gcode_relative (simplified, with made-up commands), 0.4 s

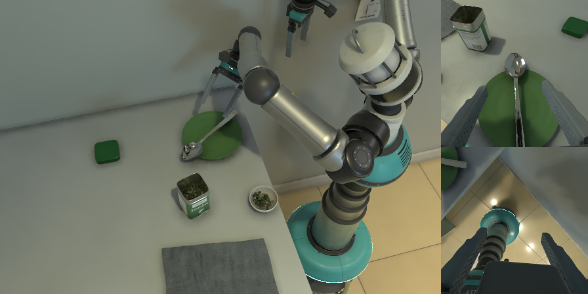R 333 -107 256, 0 0 -100, 0 -100 0, 80. L 451 161 146, 5 72 -69, 100 -7 1, 80. Camera -71 867 1160, 34 -47 -81, -82 -57 -1

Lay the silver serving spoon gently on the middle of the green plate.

T2 G91 G1 X0.0 Y-0.9 Z1.6
